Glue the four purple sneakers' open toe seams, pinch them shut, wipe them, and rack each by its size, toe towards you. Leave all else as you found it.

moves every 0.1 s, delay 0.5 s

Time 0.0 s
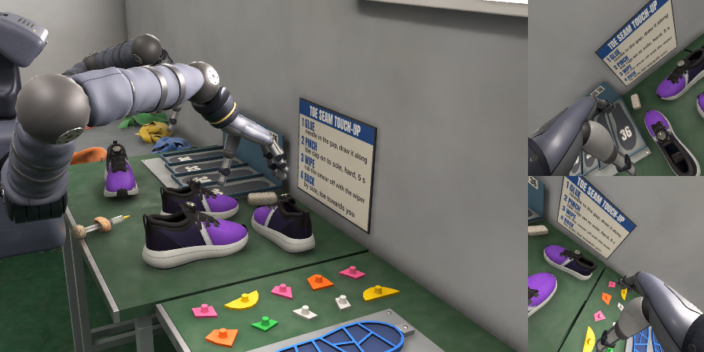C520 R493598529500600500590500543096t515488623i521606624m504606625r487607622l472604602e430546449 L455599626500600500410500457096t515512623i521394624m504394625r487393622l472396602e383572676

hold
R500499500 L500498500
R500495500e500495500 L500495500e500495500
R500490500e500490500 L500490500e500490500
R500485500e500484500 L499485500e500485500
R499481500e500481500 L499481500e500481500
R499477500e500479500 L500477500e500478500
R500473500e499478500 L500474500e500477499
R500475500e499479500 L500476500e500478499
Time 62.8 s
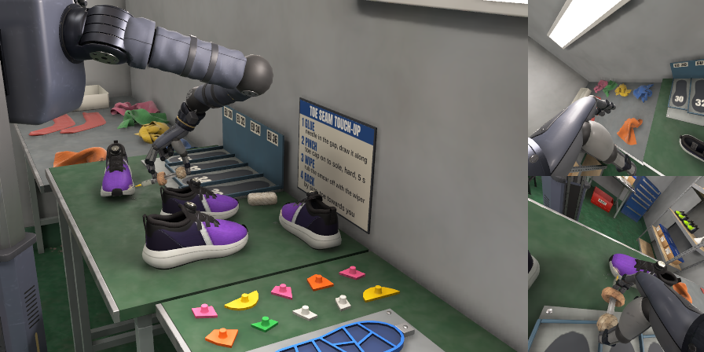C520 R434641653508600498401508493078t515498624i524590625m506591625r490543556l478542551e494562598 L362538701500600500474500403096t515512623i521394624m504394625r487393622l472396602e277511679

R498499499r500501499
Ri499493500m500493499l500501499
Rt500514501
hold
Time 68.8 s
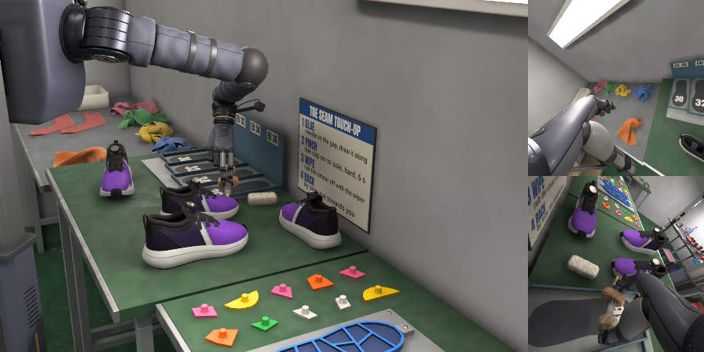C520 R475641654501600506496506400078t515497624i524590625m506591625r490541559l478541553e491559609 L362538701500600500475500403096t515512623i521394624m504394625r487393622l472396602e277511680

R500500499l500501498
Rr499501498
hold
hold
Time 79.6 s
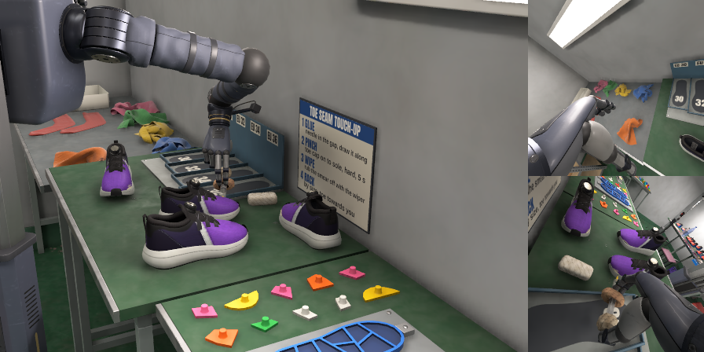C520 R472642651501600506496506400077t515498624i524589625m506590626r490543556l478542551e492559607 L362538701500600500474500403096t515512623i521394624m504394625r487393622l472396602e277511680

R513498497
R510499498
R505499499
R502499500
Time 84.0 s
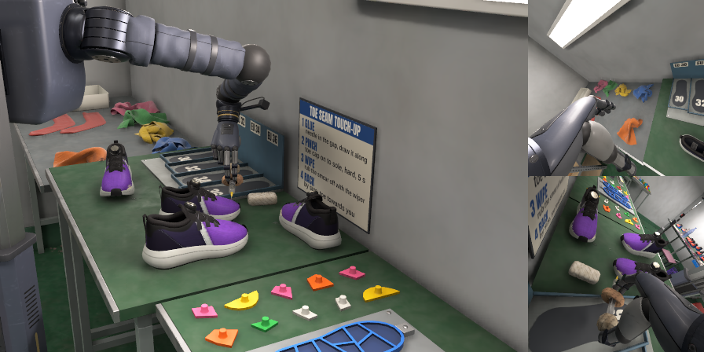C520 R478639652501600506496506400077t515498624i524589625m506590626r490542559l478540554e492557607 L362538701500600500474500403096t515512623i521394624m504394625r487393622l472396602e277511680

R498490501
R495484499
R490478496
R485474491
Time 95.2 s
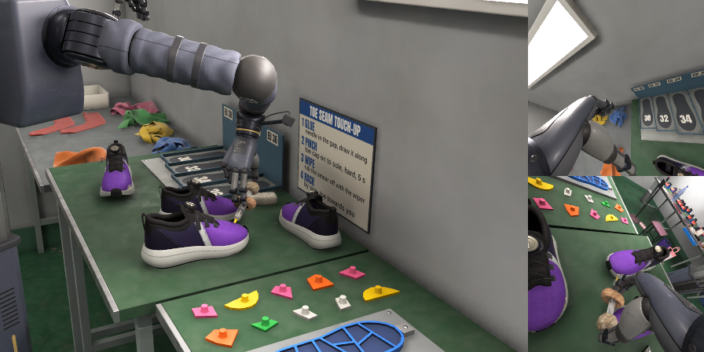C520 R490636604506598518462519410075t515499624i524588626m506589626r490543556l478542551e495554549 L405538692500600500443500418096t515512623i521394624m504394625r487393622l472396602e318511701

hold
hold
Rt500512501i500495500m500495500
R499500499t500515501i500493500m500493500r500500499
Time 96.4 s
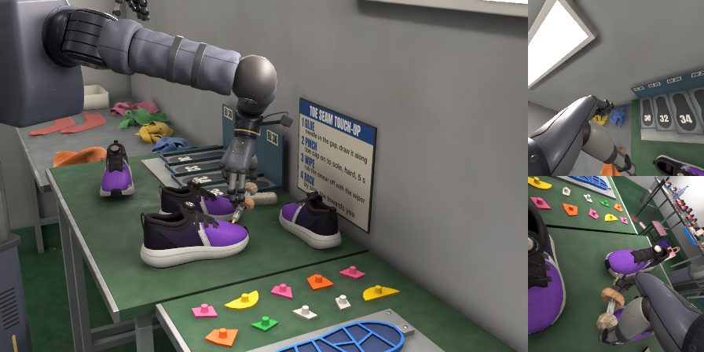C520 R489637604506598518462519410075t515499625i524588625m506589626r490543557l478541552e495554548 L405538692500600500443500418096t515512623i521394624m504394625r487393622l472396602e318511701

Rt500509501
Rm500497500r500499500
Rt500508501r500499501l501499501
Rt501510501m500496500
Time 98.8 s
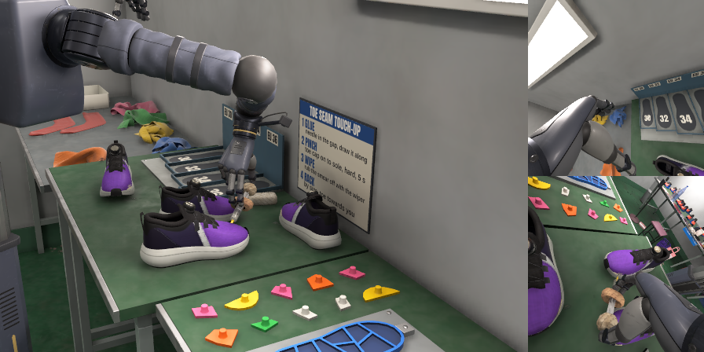C520 R488637603506598518462519410074t515499624i524588625m506589625r490542557l478541552e495554548 L405538692500600500443500418096t515512623i521394624m504394625r487393622l472396602e318511701

R497501499t500512501m501495500
R495501499t499510500i500495500m501496500
R496501499
Rt499509501i500496501
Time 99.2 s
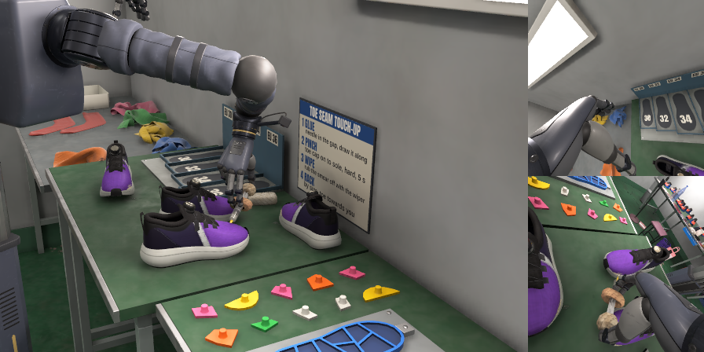C520 R488637603506598518462519410074t516500625i524588625m505589625r490543556l478542551e495554548 L405538692500600500443500418096t515512623i521394624m504394625r487393622l472396602e318511701

Rt500508501i500496500
Rt501508501m500497500l501500501
Rt501510501m500496500r500499501l501499501
R499499500t501514500i499494500m499494499
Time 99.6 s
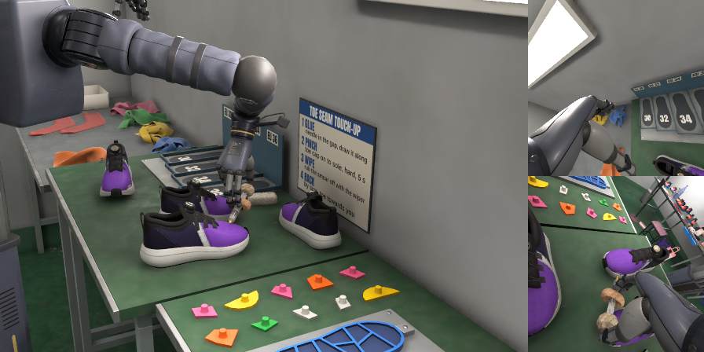C520 R487637603506598518462519410074t515500624i524588625m506589625r490543556l478542551e495555548 L405538692500600500443500418096t515512623i521394624m504394625r487393622l472396602e318511701

R498499499r499500500
Ri499493500m500493499l500501499
Rt501514501r500501499
hold
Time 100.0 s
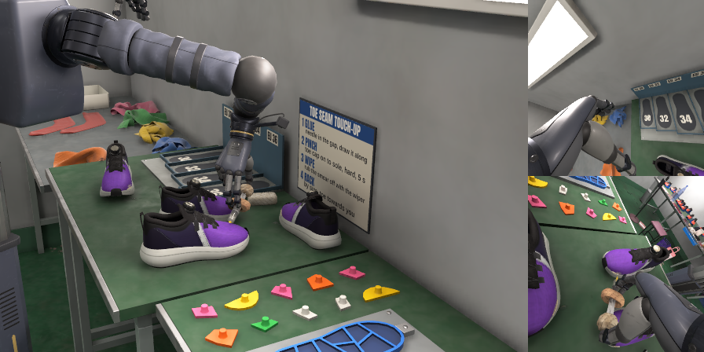C520 R486637603506598518462519410074t515499624i524588625m506589625r490543556l478542551e495555548 L405538692500600500443500418096t515512623i521394624m504394625r487393622l472396602e318511701

hold
Rt500512501i500494500m500495500
R499500499t500510501i500495500m500496500
Rt500509501
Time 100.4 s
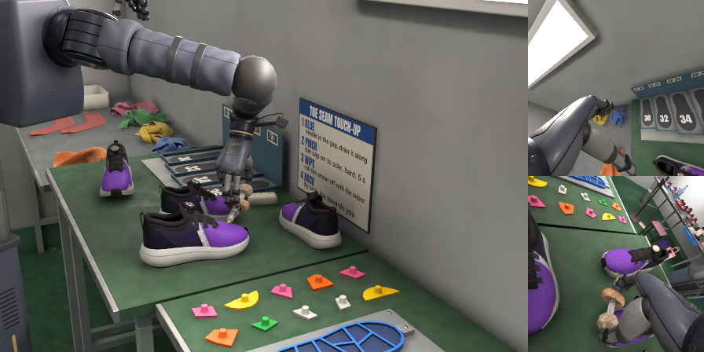C520 R486637602506598518462519410073t515500624i524588625m506589625r490543557l478542551e495555547 L405538692500600500443500418096t515512623i521394624m504394625r487393622l472396602e318511701

Ri500496500
Rt500509501m500497500
Rt500508501r500499501l500499501
Rt500510501m500496500
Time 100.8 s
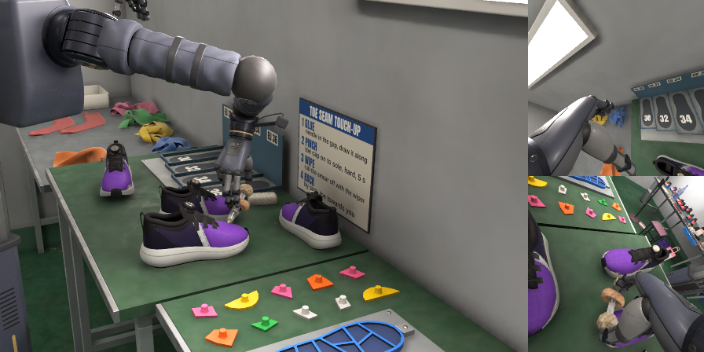C520 R486637602506598518462519410073t515500624i524588625m506589625r490543556l478542551e495555547 L405538692500600500443500418096t515512623i521394624m504394625r487393622l472396602e318511701

R501500500t500514500i499494500m500494499
R502500500t500515500i499493500r499500499
Rm500493499l501501499
Rt500514501r500501499
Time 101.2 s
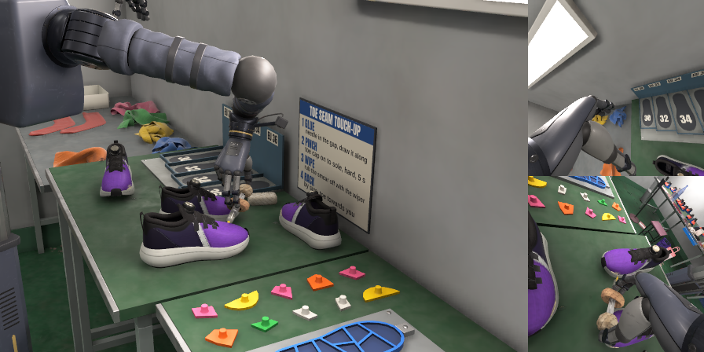C520 R486637602506598518462519410074t515499624i524588625m506589625r490543556l478542551e495555547 L405538692500600500443500418096t515512623i521394624m504394625r487393622l472396602e318511701

hold
hold
R499500499t500512501i500494501m500495500
Rt500510500i500495500m500496500
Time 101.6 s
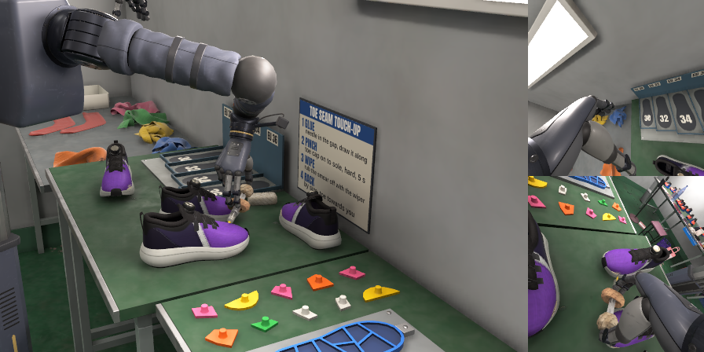C520 R486637602506598518462519410073t515500624i524588625m506589625r490542557l478541552e495555547 L405538692500600500443500418096t515512623i521394624m504394625r487393622l472396602e318511701

R499500499t500509500
Rt500508501i500496500
Rt500508501m500496500
Rt500508501m500497500l500499501
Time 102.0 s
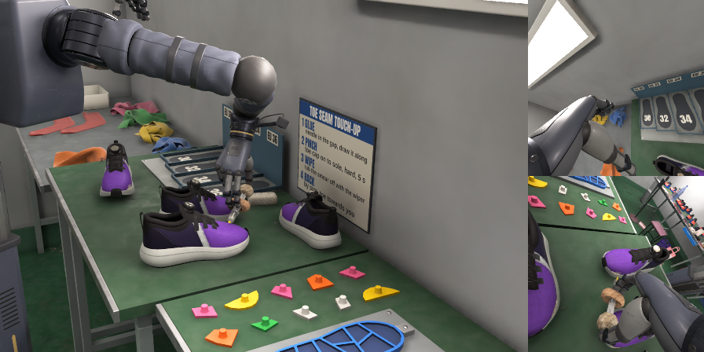C520 R486637602506598518462519410073t515500624i524588625m506589625r490543556l478542551e495555547 L405538692500600500443500418096t515512623i521394624m504394625r487393622l472396602e318511701

Rt500507501i500497500r500499501
Rt500506501r500499502l500499502
R500499500i499498500m500498500
R500499501t500506500r500499502l501500502
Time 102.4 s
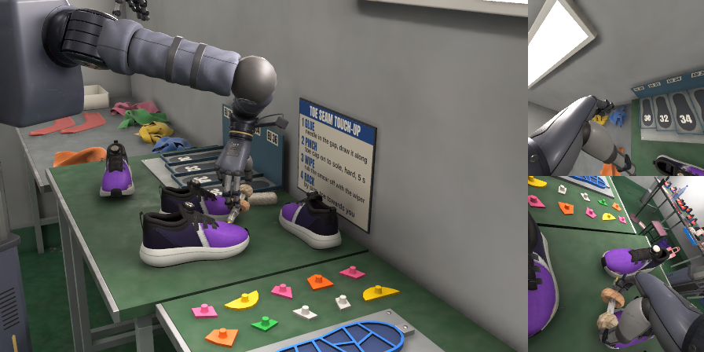C520 R486637602506598518462519410074t515500624i524588625m506589625r490543556l478542551e495555547 L405538692500600500443500418096t515512623i521394624m504394625r487393622l472396602e318511701

R501498503t500505500
R503496508r500499502l501499501
R504495512l500499501
R502497509i500498500
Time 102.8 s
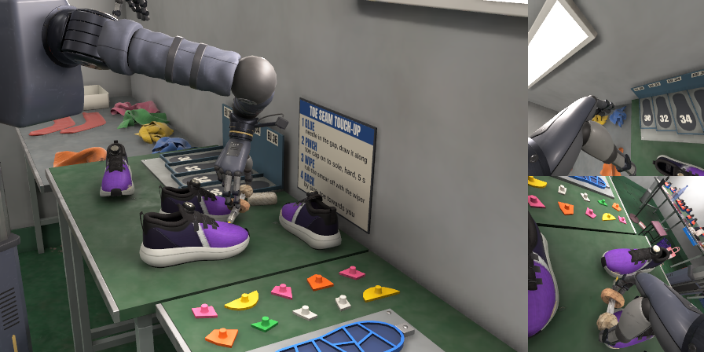C520 R486637602506598518462519410074t515499625i524588625m506589625r490542557l478541552e495555547 L405538692500600500443500418096t515512623i521394624m504394625r487393622l472396602e318511701

Rl500500501
hold
Rr500500501
hold
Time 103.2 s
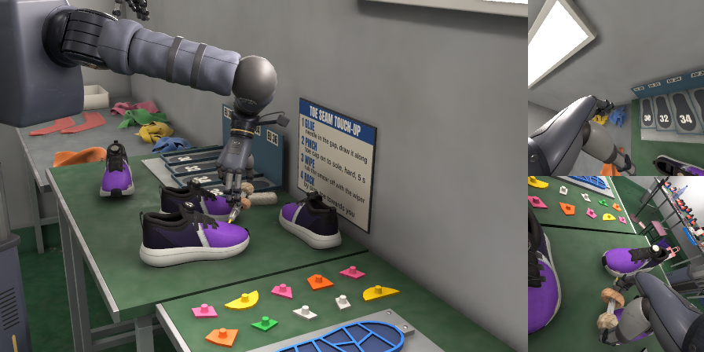C520 R487636604506598518462519410074t515499624i524588625m506589626r490541560l479540554e495555548 L405538692500600500443500418096t515512623i521394624m504394625r487393622l472396602e318511701

hold
R500496501
R501491502
R500483501
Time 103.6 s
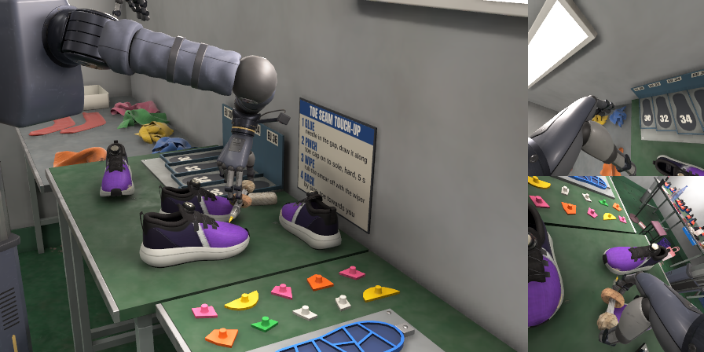C520 R487636606506598518462519410074t515499624i524588625m506589626r490541560l478540555e495555550 L405538692500600500443500418096t515512623i521394624m504394625r487393622l472396602e318511701

R497476500
R494469497e502485492
R491464494
R486462489
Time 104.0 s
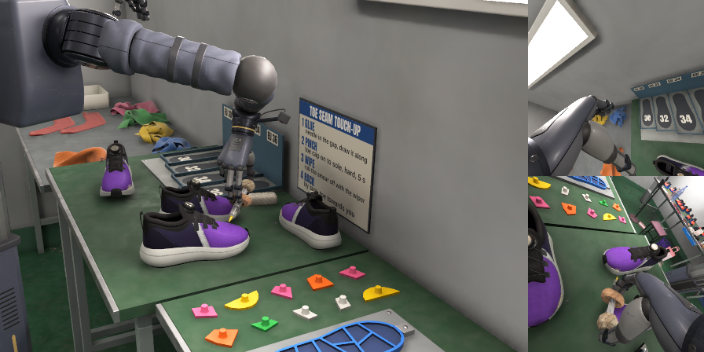C520 R487635606506598518462519410074t515499624i524588625m506589626r490541561l478540555e495555550 L405538692500600500443500418096t515512623i521394624m504394625r487393622l472396602e318511701

R482464485
R481470484
R482477485
R486485488
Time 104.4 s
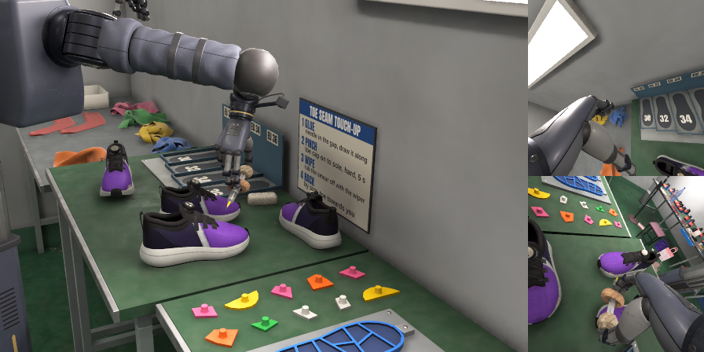C520 R486625606506598518462519410074t515499624i524588625m506589626r490541561l478540555e496551548 L405538692500600500443500418096t515512623i521394624m504394625r487393622l472396602e318511701

R490491492
R494496496
hold
hold
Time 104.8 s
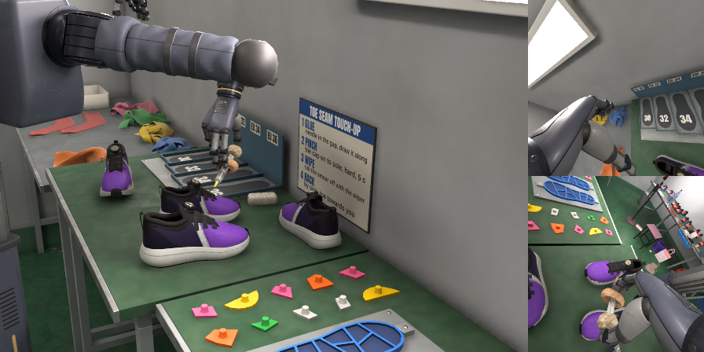C520 R479610600507598518462519410074t515499624i524588625m506589626r490541561l478540555e495545541 L405538692500600500443500418096t515512623i521394624m504394625r487393622l472396602e318511701

hold
B498500497
B493500489
R500499499 B486500476
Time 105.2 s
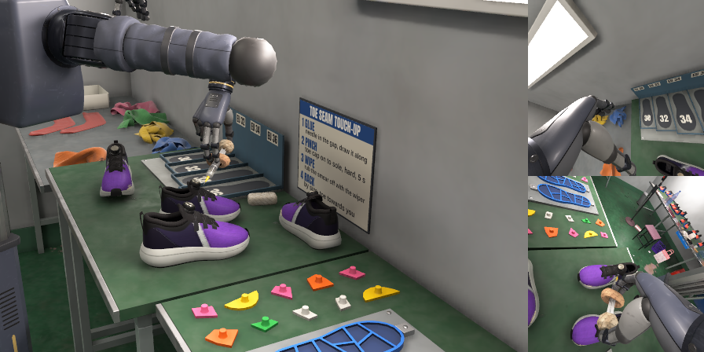C520 R475606596507598518462519410074t515499624i524588625m506589626r490541561l478540555e494544537 L405538692500600500443500418096t515512623i521394624m504394625r487393622l472396602e318511701

B479501463
R499499495 L499498495 B472501452
L500498495 B466502444
R499499497501500500500 B461502437
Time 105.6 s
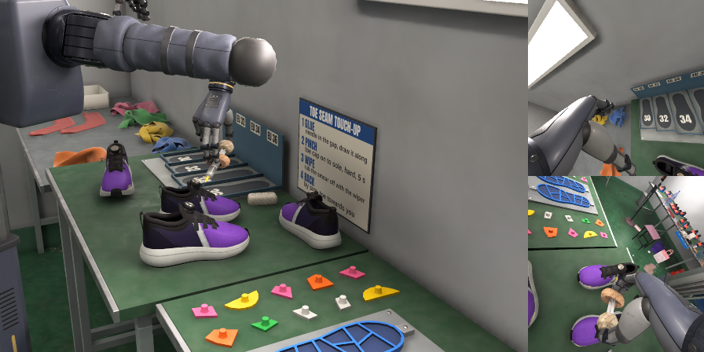C520 R474606595507598517461519410074t515499624i524588625m506589626r490541561l478540555e494544537 L406539692500600500442500418096t515512623i521394624m504394625r487393622l472396602e318511701

B458503430
Rt501504501 B456503426
L499499499 B454503423
R499500500 B454503424
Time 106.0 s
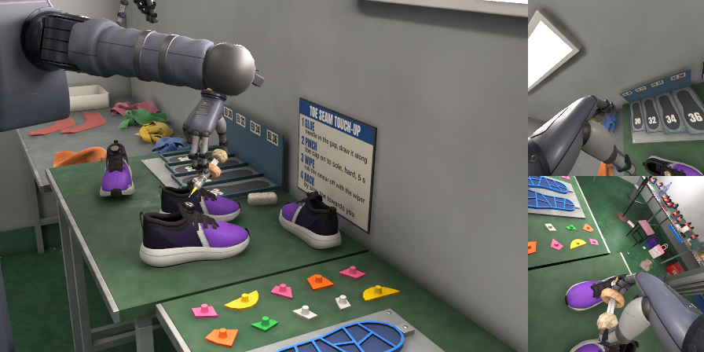C520 R470606573508598516451518415074t515499624i524588625m506589626r490541561l478540555e484544516 L413539678500600500433500426096t515512623i521394624m504394625r487393622l472396602e326512698

B455503424
B458503428
L499501502 B462503435
L500501503 B467502444
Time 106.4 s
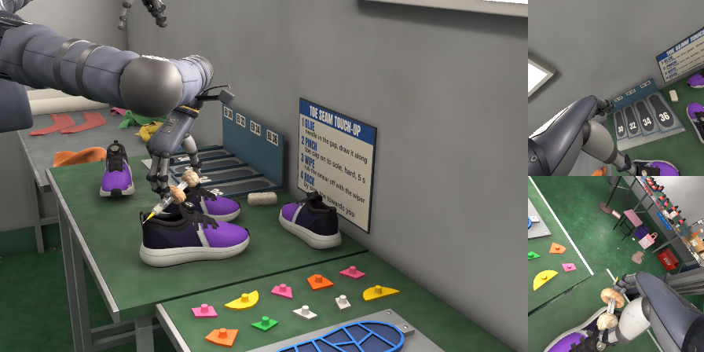C520 R455606535512598515434519428075t515499624i524588625m506589626r490541561l478540555e457544478 L422538649500600500419500442096t515512623i521394624m504394625r487393622l472396602e341511688

B472502455
L501501504 B478501465
B486501477
R502500502 B493501489
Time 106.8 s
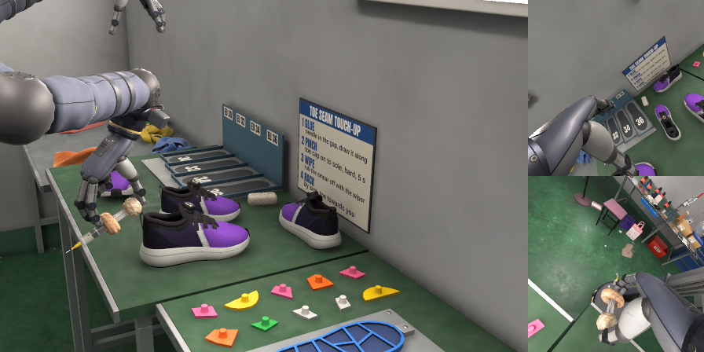C520 R430606500515598512419519444074t516499625i524588625m506589626r490541561l478540555e420544443 L424538618500600500408500461096t515512623i521394624m504394625r487393622l472396602e354511675

R503500503 L502501503
hold
hold
hold
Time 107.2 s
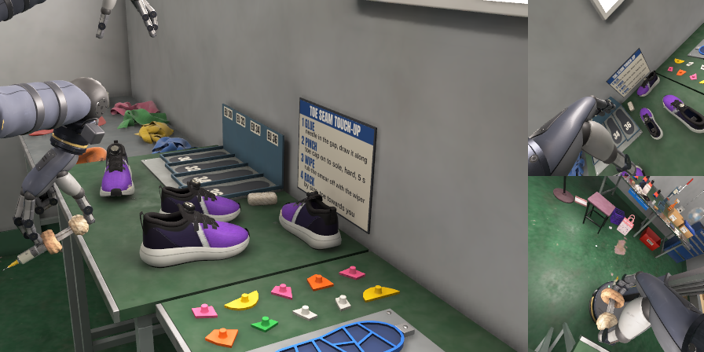C520 R413606483517598510413519455074t516499625i524588625m506589626r490541561l478540555e392544426 L421538602500600500404500473096t515512623i521394624m504394625r487393622l472396602e360511665

Rt499504500
hold
hold
hold
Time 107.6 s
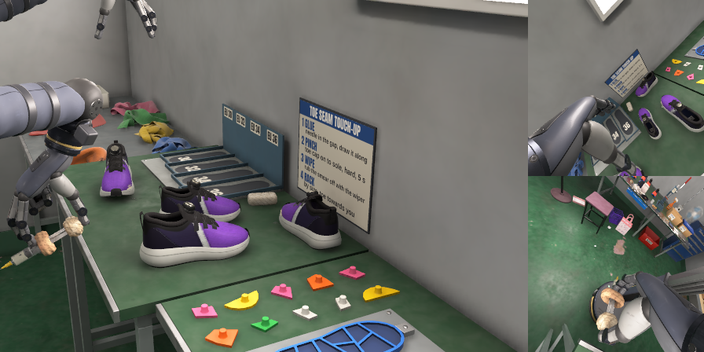C520 R412606483516598510412519456074t516499625i524588625m506589626r490541561l478540555e389544425 L421538601500600500403500474096t515512623i521394624m504394625r487393622l472396602e360512664

hold
R502500502499503498500 B500500500
R504500504497506495500
R508499507496510491500
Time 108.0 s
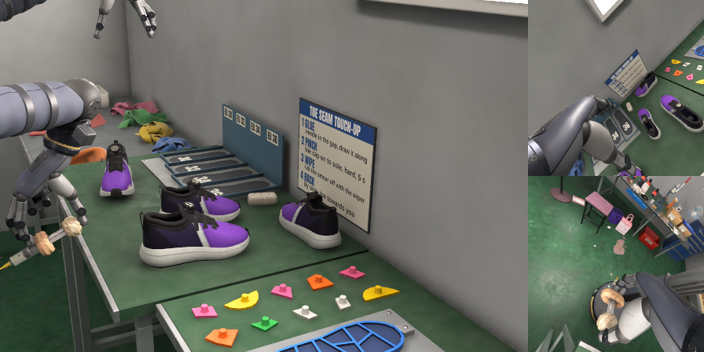C520 R412606482517598510412519456075t515499624i524588625m506589626r490541561l478540555e388544424 L421538601500600500403500475096t515512623i521394624m504394625r487393622l472396602e360512664

R512500511494514488500
R515502515493518486500
R515504518493521484500
R514507521495522482500
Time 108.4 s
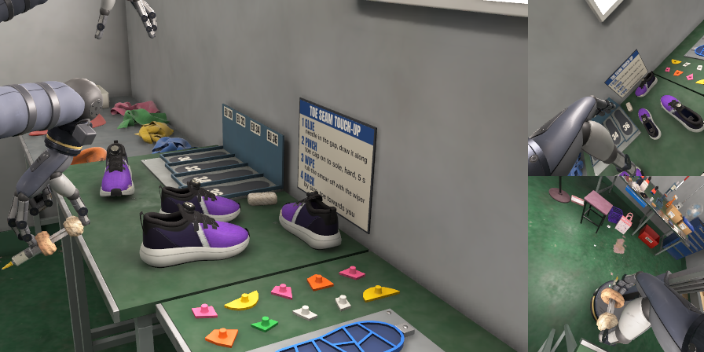C520 R413606483519598508411520458075t515499624i524588625m506589626r490541561l478540555e389544425 L421538601500600500403500475096t515512623i521394624m504394625r487393622l472396602e361512664

R512510523497523482500
R509513526500524483500
R506516528502524483500
R504518531504524484500
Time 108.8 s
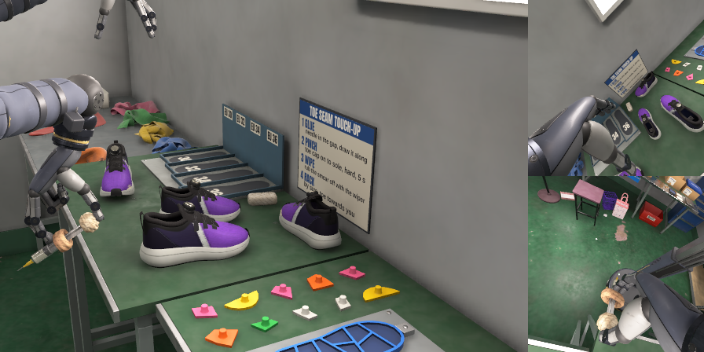C520 R419606487537593493409534476075t515499624i524588625m506589626r490541561l478540555e393545428 L421538601500600500403500475096t515512623i521394624m504394625r487393622l472396602e361512664

R501519532506524485500
R498519534509525486500
R496518535511525487500e509517520
R494518537512524488500
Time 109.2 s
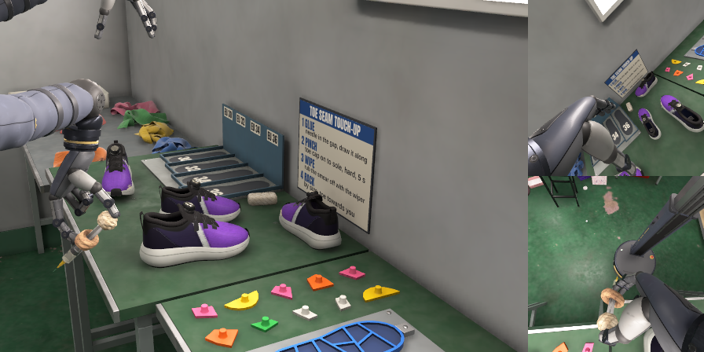C520 R424611497553580474418556506074t515499624i524588625m506589626r490541561l478540555e401549436 L421538601500600500403500475096t515512623i521394624m504394625r487393622l472396602e361512664

R492518538513524489500
R490518539515524491500
R488517539517524493500
R487516539517524494500
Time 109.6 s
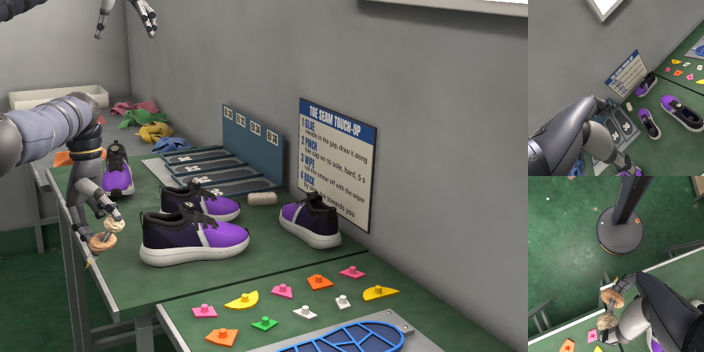C520 R425618511558571460440570538074t515499624i524588625m506589626r490541561l478540555e406557445 L421538601500600500403500475096t515512623i521394624m504394625r487393622l472396602e361512664

R486515539518524495500
R485513539519523496500
R484512539519522497500
R483511539519522498500
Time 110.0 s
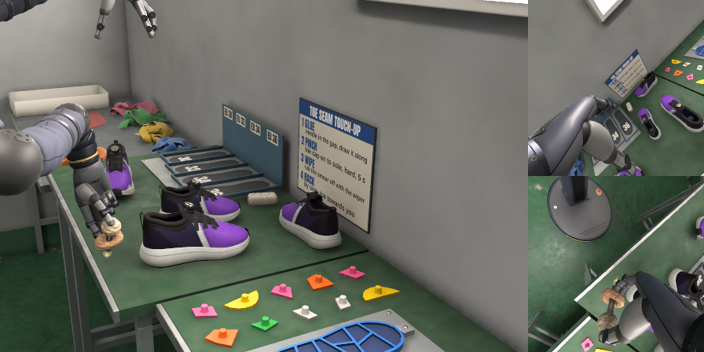C520 R422625525554571455466568565074t515499624i524588625m506589626r490541561l478540555e409567455 L421538601500600500403500475096t515512623i521394624m504394625r487393622l472396602e361511664

R483510538520522500500
R484509538521521501500e483527518
R484508537521521501500t501505501e481526518
R483508537521521502500
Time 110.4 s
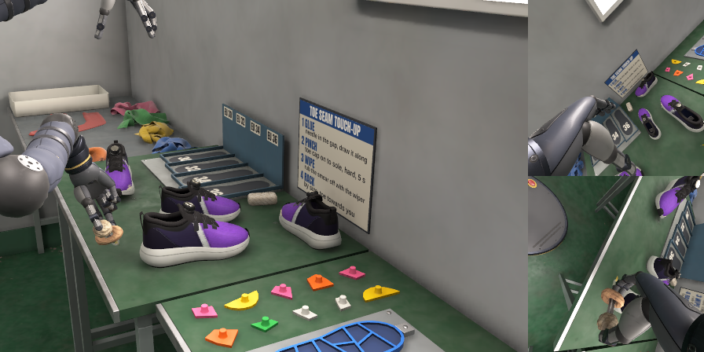C520 R414633544542580458502546589074t515499624i524588625m506589626r490541561l478540555e407579464 L421538601500600500403500475096t515512623i521394624m504394625r487393622l472396602e361511664

R483509536522520503500
R484510535522520504500
R485511532521519504500
R487513527518516503500
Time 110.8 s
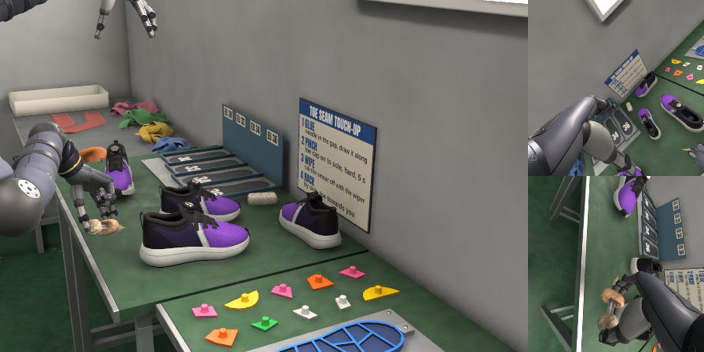C520 R407637561530591472532518593074t515499624i524588625m506589626r490541561l478540555e400592472 L421538601500600500403500475096t515512623i521394624m504394625r487393622l472396602e361512664

R490515522515513503500e476515509
R493515515511509503500
R495513509507505502500
R498509504503503500500
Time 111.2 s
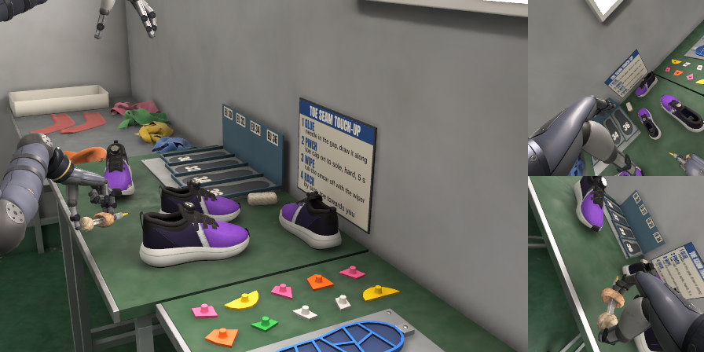C520 R400642578520598494559493581074t516499625i524588625m506589626r490541561l478540555e388604480 L421538601500600500403500475096t515512623i521394624m504394625r487393622l472396602e361511664

R500506501
R500503500500500500500
hold
hold
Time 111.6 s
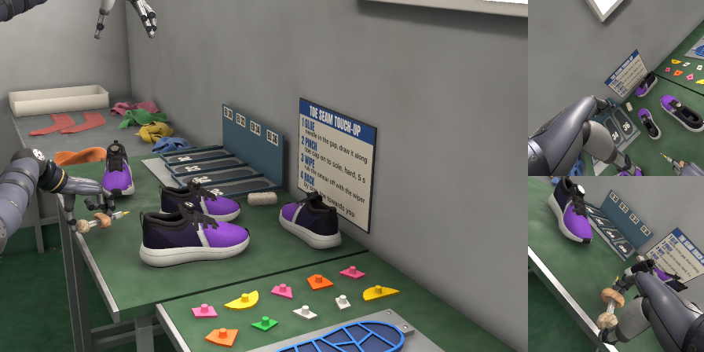C520 R395648587515598510572482567074t516499625i524588625m506589626r490541561l478540555e378611484 L421538601500600500403500475096t515512623i521394624m504394625r487393622l472396602e361512664

Rt499503500i500498500m500498500
Rt500501500i500499500m500499500
Rt500499500i500501500m500501500
Rt500498500i500503500m500503500
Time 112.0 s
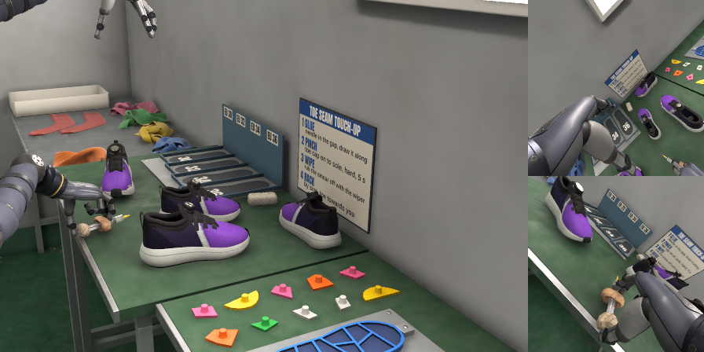C520 R395650587516598512573481565074t516499625i524588625m506589626r490541561l478540555e375612484 L421538601500600500403500475096t515512623i521394624m504394625r487393622l472396602e361512664

Rt500497500i500504500m500504500
Rt500496500i500506500m500506500
Rt500496500i500509500m500508500r500500502l500500502
Rt500499500i500507500
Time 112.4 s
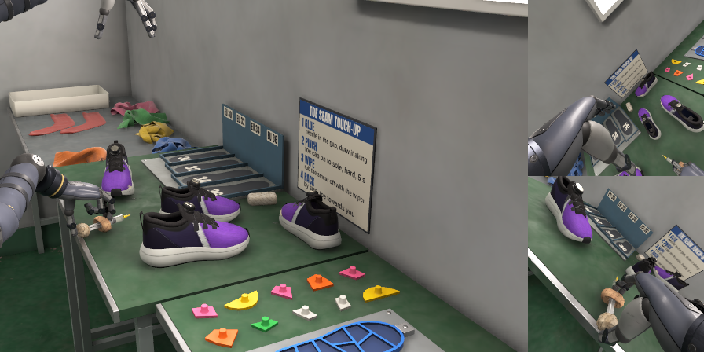C520 R395650587516598512573481565075t515499624i524588625m506589626r490541561l478540555e375612484 L421538601500600500403500475096t515512623i521394624m504394625r487393622l472396602e361512664

hold
Rr500500502l500500502
hold
Rr500500502
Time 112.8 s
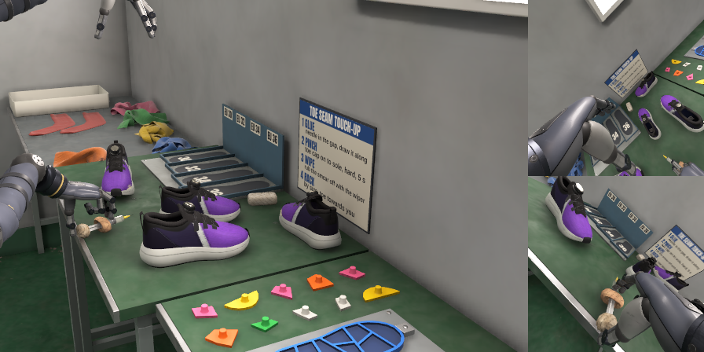C520 R395650587516598512573480565085t515495624i524594625m506594626r490541561l478540555e375612484 L421538601500600500403500475096t515512623i521394624m504394625r487393622l472396602e361512664

hold
Rr500499502l501499501
hold
hold
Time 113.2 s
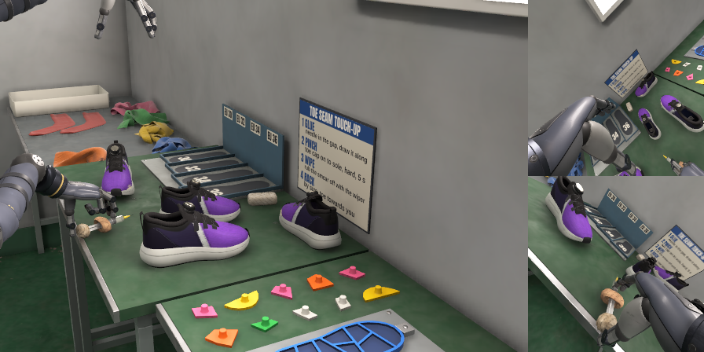C520 R395650587516598512573480565090t515494624i524600625m506599626r490541564l478540558e375612484 L421538601500600500403500475096t515512623i521394624m504394625r487393622l472396602e361512664

L501500499
L502501498499502499500
L504501495498504498500
L507502493497505497500
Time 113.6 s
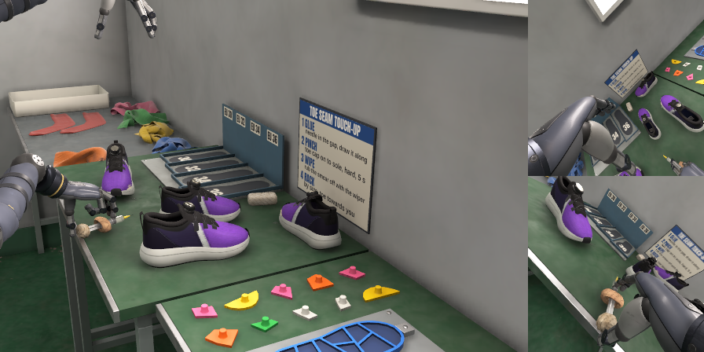C520 R395650587516598512573481565090t515494624i524600625m506599626r491540566l479539559e375612484 L421538601500600500403500475096t515512623i521394624m504394625r487393622l472396602e361512664

L510502491497507495500e505513501
L512503489496509494500e506518501
L513503486495510493500e505519502
L514502485495511491500e504521503
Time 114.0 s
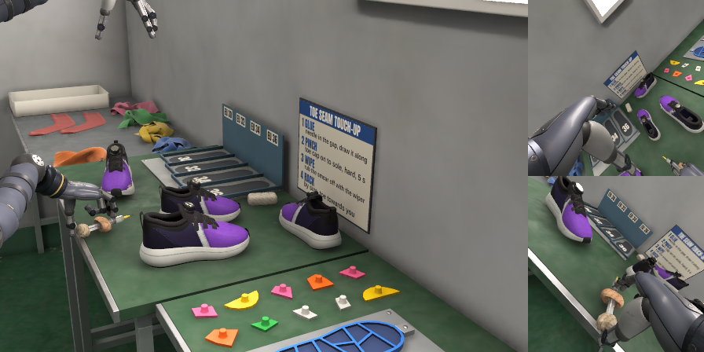C520 R395650587516598512573481565090t515494624i524600625m506599626r491540566l479539560e375612484 L422539600501600499403501476096t515512623i521394624m504394625r487393622l472396602e361512664

L516500485495513489500e504525503
L517499484494514488500e504527502
L517498485493513486500e502528502
L517496486493513483500e500532503
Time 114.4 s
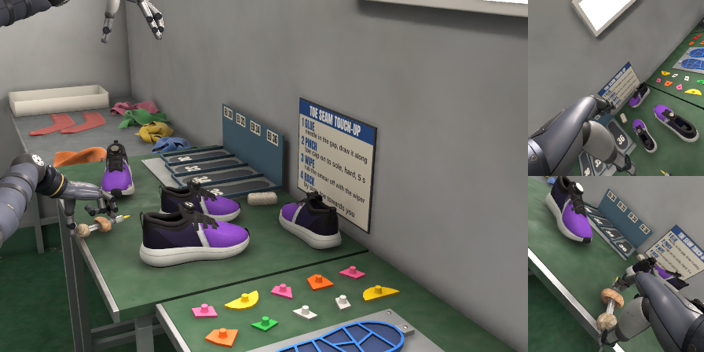C520 R395650587516598512573481565090t515494624i524600625m506599626r491540566l479539560e375612484 L427540596508599493401507487096t515512623i521394624m504394625r487393622l472396602e362517665

Re500500500 L516494488494513481500e499536502
L515492491495513480500e497538502
L514490495495511478500e494539502
L513488499496509476500e492540501
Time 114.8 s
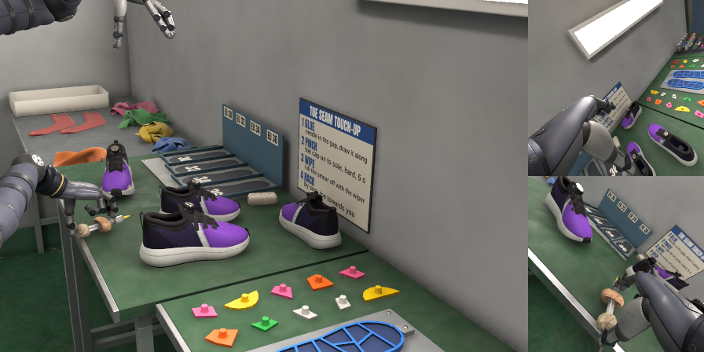C520 R395650587516598512573480565090t515494624i524600625m506599626r491540566l479539560e375612484 L434539588521596483403523505096t515512623i521394624m504394625r487393622l472396602e364527665

L511488504497507474500e489541500
L508489509499506472500e486543498
L505489515501503471500e482543498
L502490520502500470500e479542497
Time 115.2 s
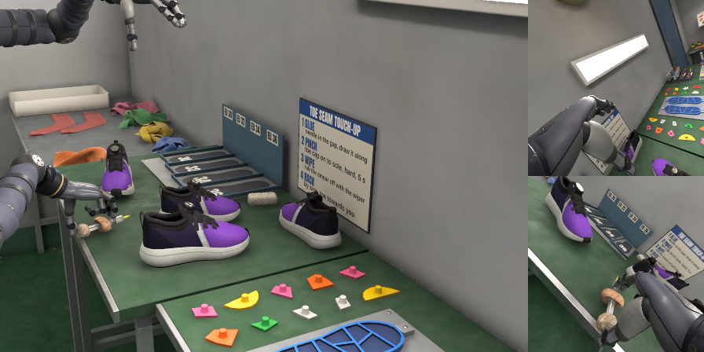C520 R395650587516598512573481565090t515494624i524600625m506599626r491540566l479539560e375612484 L442536583543585469416550520096t515512623i521394624m504394625r487393622l472396602e364541666

L498492524504498470500e476540497
L493496528507495470500e472539496
L489499531510493470500e469537494
L486503532513490471500e467534494
